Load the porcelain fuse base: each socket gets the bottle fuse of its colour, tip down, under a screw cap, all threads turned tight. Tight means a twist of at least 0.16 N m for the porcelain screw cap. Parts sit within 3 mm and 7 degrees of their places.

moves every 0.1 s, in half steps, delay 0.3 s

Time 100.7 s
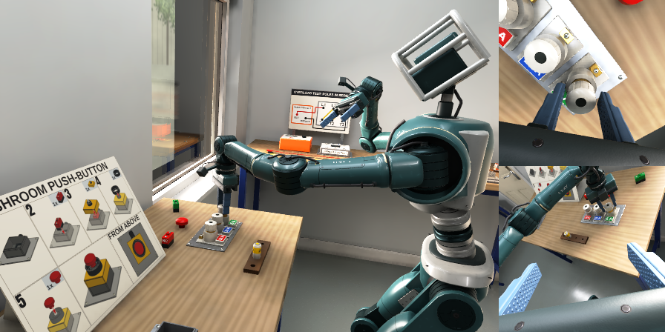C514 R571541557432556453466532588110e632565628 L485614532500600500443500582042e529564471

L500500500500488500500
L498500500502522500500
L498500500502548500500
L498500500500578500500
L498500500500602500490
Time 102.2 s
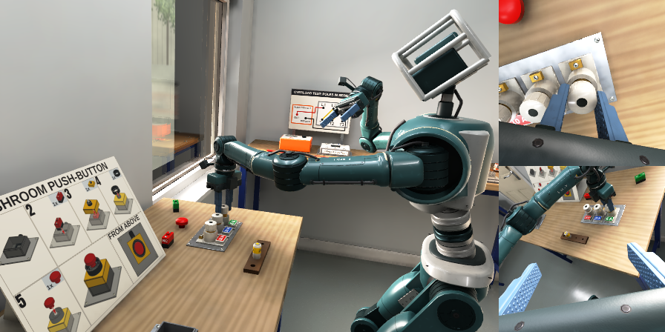C514 R571541557432556453466532588110e632565628 L485614532500600499583500555032e529561471

L498500502500614500500
L498500502500616500500
L500500502500616500500
L500500502500614500500
L500500502502614500500
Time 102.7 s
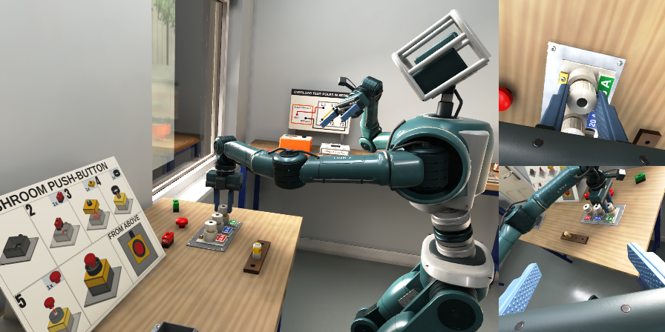C514 R571541557432556453466532588110e632565628 L485614532500600499590500456032e528560471

L500500502502612500500
L500500502500612500500
L500500502500610500500
L500500502500592500500
L500500502500568500500
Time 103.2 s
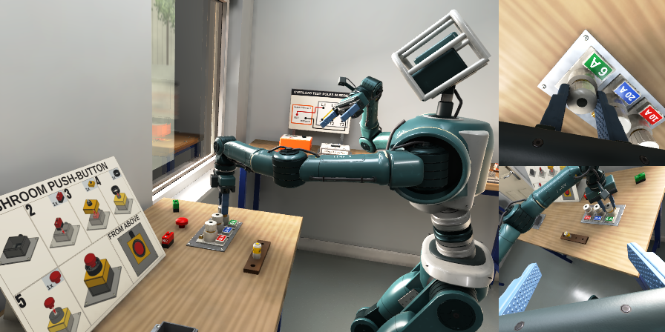C514 R571541557432556453466532588110e632565628 L485614532500600500506500400032e528559470

L500500502500538500500
L500498502500514500500
hold
hold
L500498502500488500510
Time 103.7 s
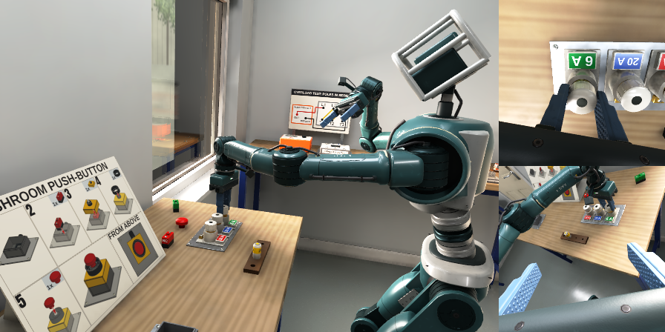C514 R571541557432556453466532588110e632565628 L485614532500600500455500411032e528558470

L500498502500472500500
L500500500500438500500
L500502498500406500500
L500502498500390500500
L500500500500386500500e502510500
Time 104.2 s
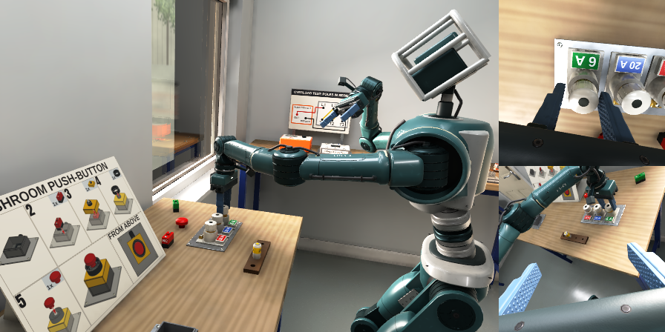C514 R571541557432556453466532588110e632565628 L485614532500600500477500403042e528558471

L500500500500386500500
L500500500500388500500
L500500500500388500500
L500500500500388500500
L500500500500388500500
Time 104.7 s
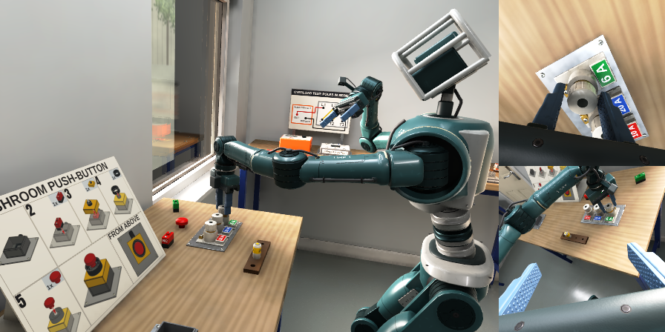C514 R571541557432556453466532588110e632565628 L485614532500600500572500431042e528560471

L500500500500388500500
L500500500500388500500
L500500500500388500500
L500500500500388500500
L500500500500388500500
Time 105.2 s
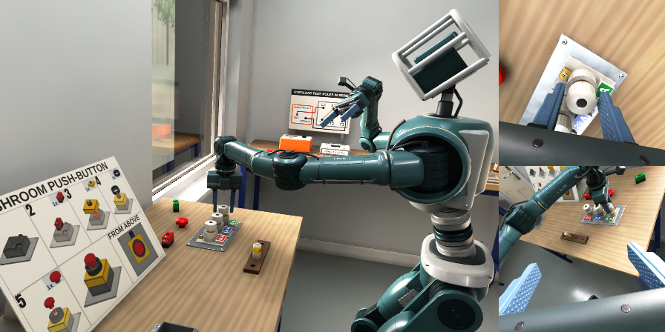C514 R571541557432556453466532588110e632565628 L485614532500600500596500527042e528561471

L500500500500388500500
L500500500500388500500
L500500500500388500500
L500500500500386500500
L500500500500386500500
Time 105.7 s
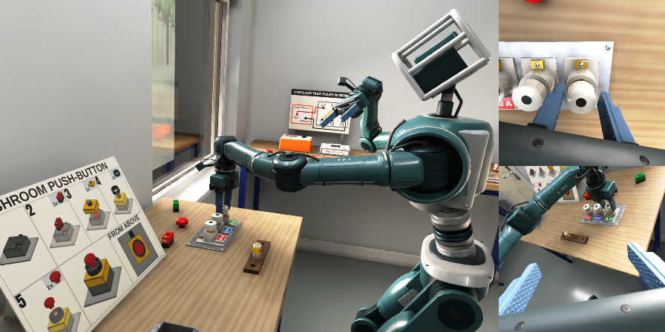C514 R571541557432556453466532588110e632565628 L485614532500600500525500597042e529562471

L500500500500390500500
L500500500500396500500
L500500498500408500482e502512502
L500502498500446500500
L500502500500488500500
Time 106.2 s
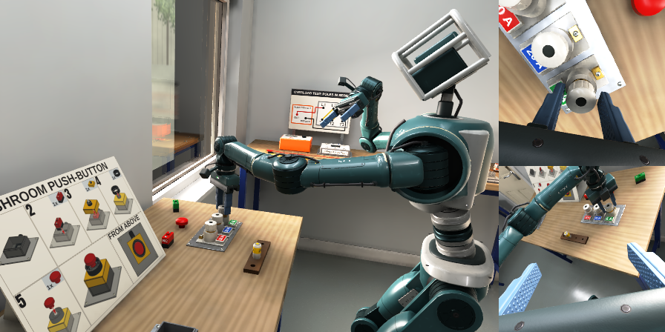C514 R571541557432556453466532588110e632565628 L485614532500600500430500572042e529563471

L500500502500522500500
L500500502500548500500
L500500502500578500500
L500500500500600500490
L500500500500610500500
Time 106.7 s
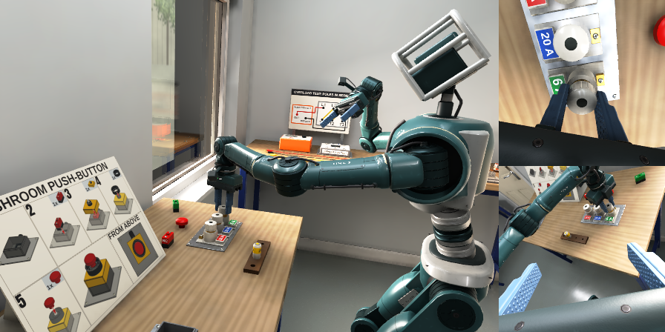C514 R571541557432556453466532588110e632565628 L485614532500600500426500567032e529564471

L500500502500612500500
L500500502500614500500
L500500502500614500500
L500500502500612500500
L500500502500612500500
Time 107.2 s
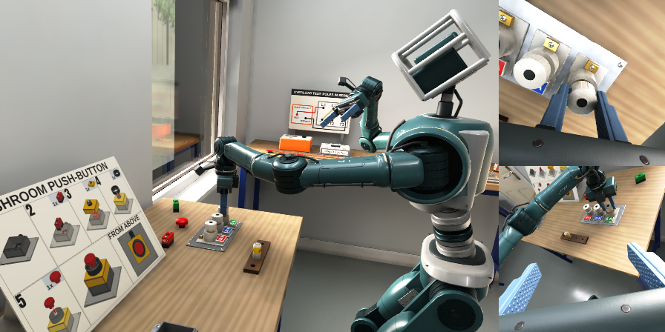C514 R571541557432556453466532588110e632565628 L485614532500600500516500599032e529563471

L500500502500612500500
L500500502500612500500
L500498502500612500500
L500498502500614500500
L500498502500614500500
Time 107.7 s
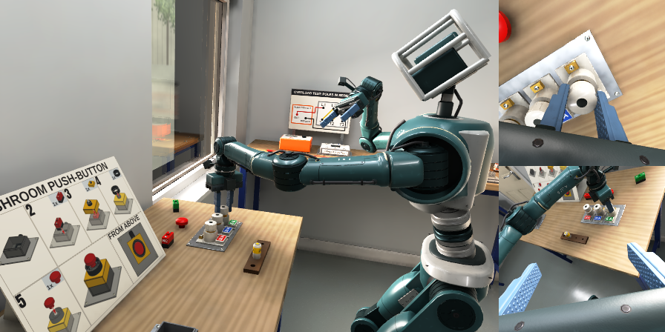C514 R571541557432556453466532588110e632565628 L485615532500600500593500536032e528561470

L500498502500612500500
L498498502500612500500
L498498502500614500500
L498498502500612500500
L500498502500612500500
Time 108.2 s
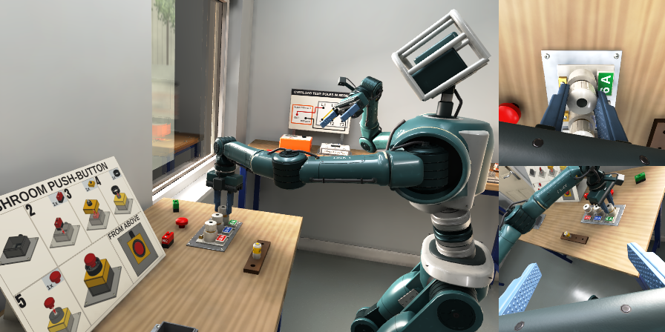C514 R571541557432556453466532588110e632565628 L485615532500600500578500438032e528560471

L500498502500612500500
L498498502500610500500
L498498502500592500500
L498498502502568500500
L498498502502538500500
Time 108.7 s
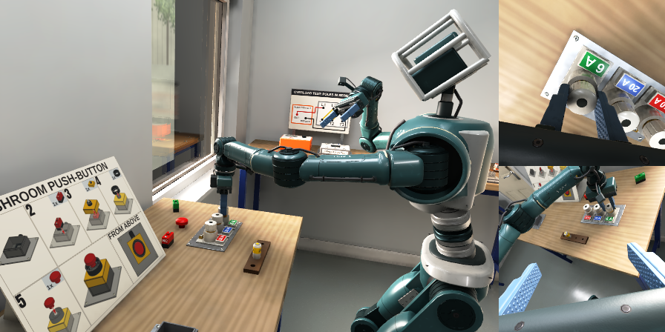C514 R571541557432556453466532588110e632565628 L485615532500600499486499401032e528559470

hold
hold
hold
L498498502500488500510
L498498502500472500500
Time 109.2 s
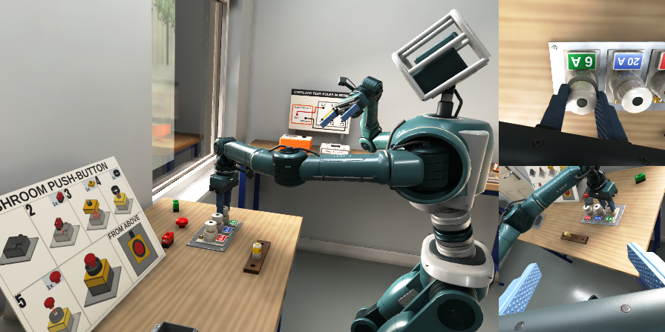C514 R571541557432556453466532588110e632565628 L485615532500600500455500411032e528558470

L498498502502438500500
L500500500500404500500
L502502498500390500500
L502500500500388500500
L500500498500388500500e502510498
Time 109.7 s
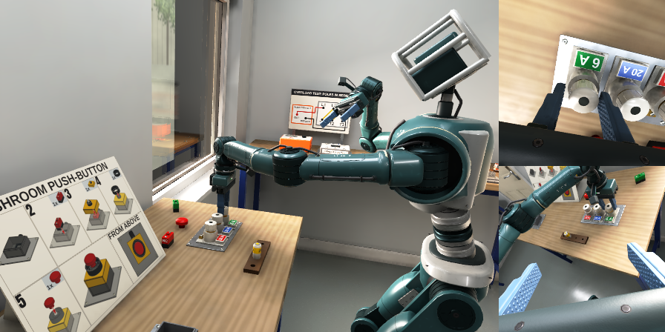C514 R571541557432556453466532588110e632565628 L485615532500600500497500400042e528559471

L500500500500388500500
L500502500500388500500
L500500500500386500500
L500500500500386500500
L500500500500388500500
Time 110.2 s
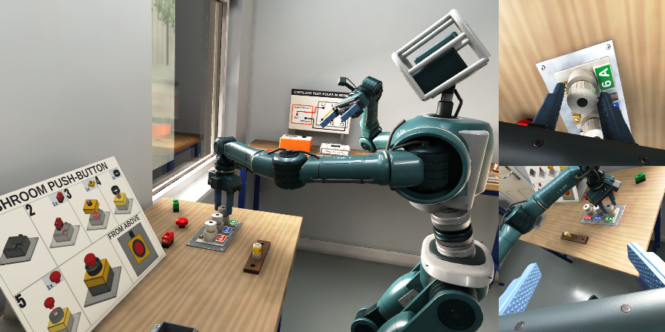C514 R571541557432556453466532588110e632565628 L485615532500600500585500447042e528560471

L500500500500388500500
L500500500500388500500
L500500500500388500500
L500500500500388500500
L500500500500388500500
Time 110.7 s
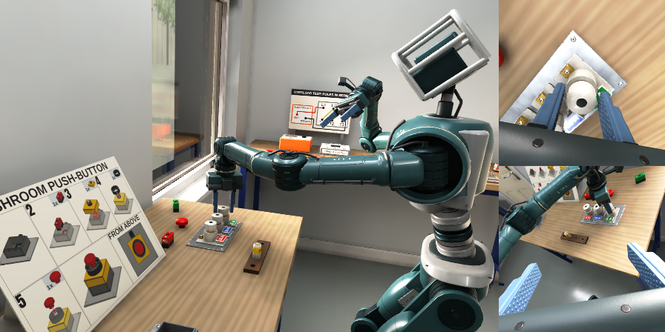C514 R571541557432556453466532588110e632565628 L485615532500600500588500547042e529561471

L500500500500388500500
L500500500500388500500
L500500500500388500500
L500500500500386500500
L500500500500388500500
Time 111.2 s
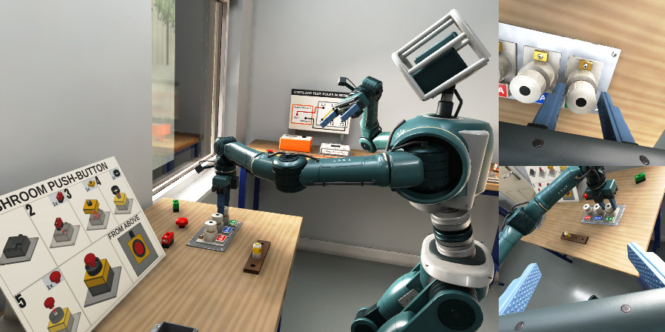C514 R571541557432556453466532588110e632565628 L485615532500600500504500600042e529562471

L500500500500396500500e503512503
L500500500500410500482
L500502498500446500500
L500500500500488500500
L498500500500522500500
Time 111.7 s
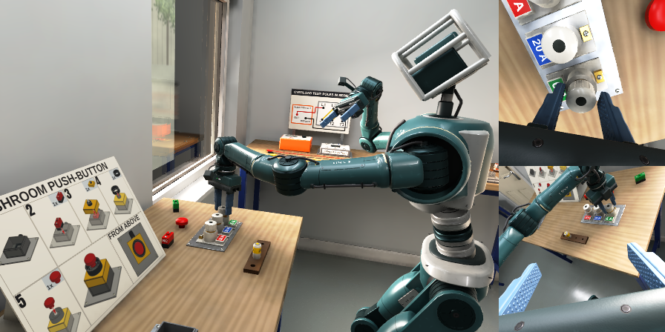C514 R571541557432556453466532588110e632565628 L485615532500600500420500560042e529565471

L498500500500548500500
L498500500500578500500
L498500500500600500500
L498500500500610500500
L498500500500614500500
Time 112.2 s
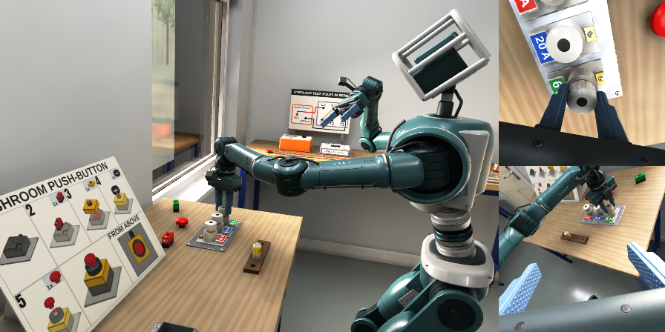C514 R571541557432556453466532588110e632565628 L485615532500600500438500578033e529564471

L498500500500614500500
L498500500500614500500
L498500502500614500500
L498500502500614500500
L498500502500614500500
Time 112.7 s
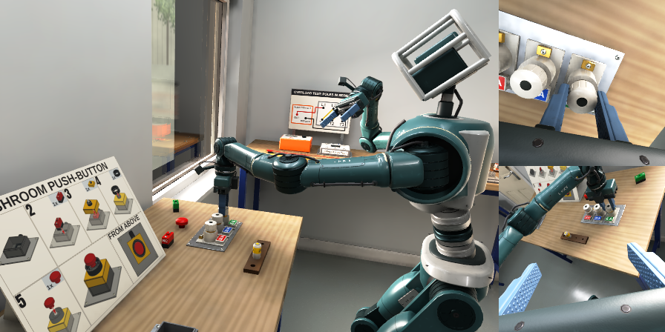C514 R571541557432556453466532588110e632565628 L485615532500600500535500594033e529562471

L498500502500614500500
L498500502500614500500
L498500502500614500500
L498500502500614500500
L498500502502616500500
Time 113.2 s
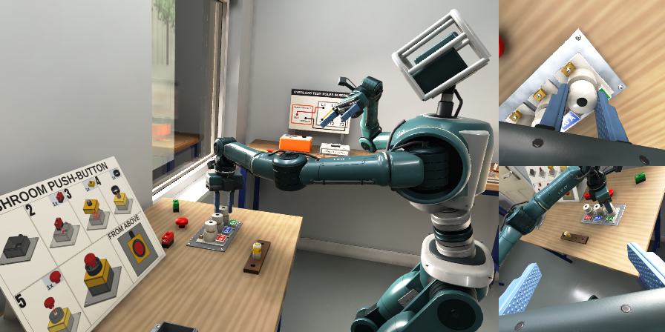C514 R571541557432556453466532588110e632565628 L485615532500600500599500517033e529561471

L500500502502616500500
L500500502500614500500
L500500502500612500500
L500498502502612500500
L500498502500614500500
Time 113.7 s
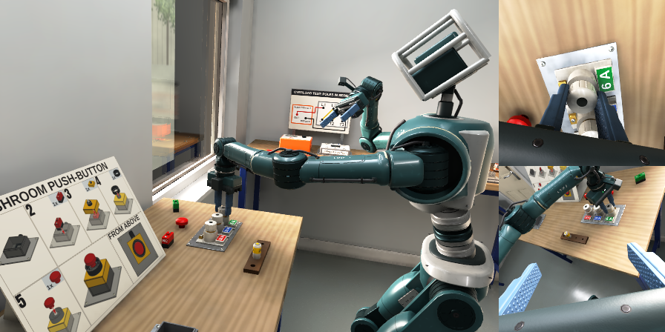C514 R571541557432556453466532588110e632565628 L485615532500600499563499423033e528560470

L500498502500610500500
L500498502502592500500
L500498502500570500500
L500498502500540500500
hold
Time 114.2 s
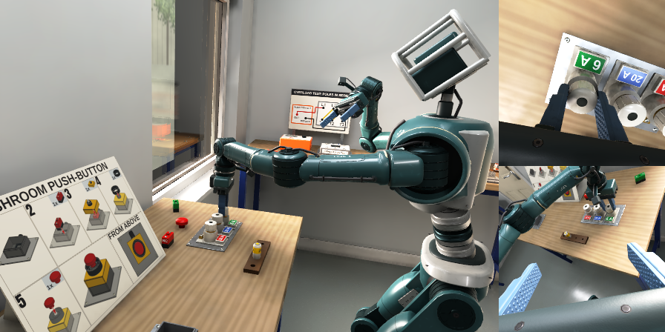C514 R571541557432556453466532588110e632565628 L485615532500600500472500404033e528559470

hold
L500498502500502500513
hold
hold
hold
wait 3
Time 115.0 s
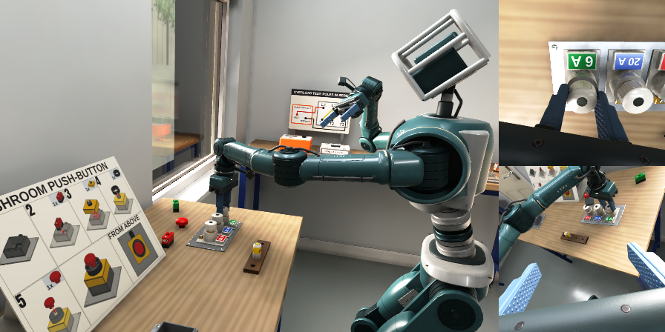C514 R570541557432556453466532588110e632565628 L485615532500600499456500410033e528559471

L500502498
L500498498
L500480498
L502456498502498502500
L507434494505492505500
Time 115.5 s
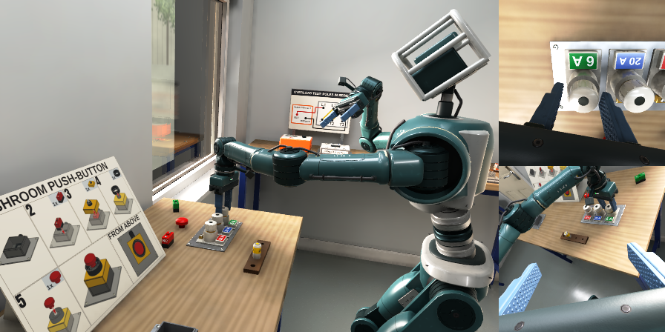C514 R571541557432556453466532588110e632565628 L485615532500600500455500411046e528558471

L514422491508486510539
L521428485514478517500e490484428
L529440481517472521500
L532450479521470520500
L533454480520470518500
